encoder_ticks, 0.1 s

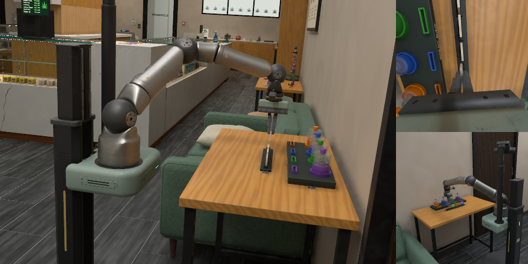R joints 112 -53 120 78 40 75 -84, 538 329 95, 1 -8 -100, -100 -4 0, 5. Torso joints 438. Base. Camera 588 -1315 488, -20 95 -25, 97 22 6
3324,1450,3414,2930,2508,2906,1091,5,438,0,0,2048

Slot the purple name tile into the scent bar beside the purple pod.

3356,1475,3399,2932,2491,2925,1051,0,438,0,0,2048
